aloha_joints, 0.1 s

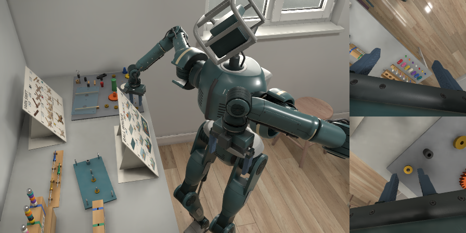R joints 86 129 -126 100 -95 52 -59, 67 -607 829, 0 0 -100, 51 -86 0, 41. L joints 139 57 -106 109 -56 106 -124, 358 260 1247, 0 0 -100, -4 100 0, 110. Torso joints 449. Base. Camera 926 625 1932, -54 -56 -63, -73 68 2
[2.431, 0.995, -1.842, 1.906, -0.983, 1.854, -2.169, 1.00, 1.509, 2.248, -2.192, 1.747, -1.658, 0.907, -1.024, 0.37, 0.449, 0.000, 0.000, 0.000]

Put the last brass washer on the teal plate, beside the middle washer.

[2.431, 0.995, -1.842, 1.906, -0.983, 1.854, -2.169, 1.00, 1.518, 2.237, -2.216, 1.735, -1.660, 0.892, -1.022, 0.37, 0.449, 0.000, 0.000, 0.000]
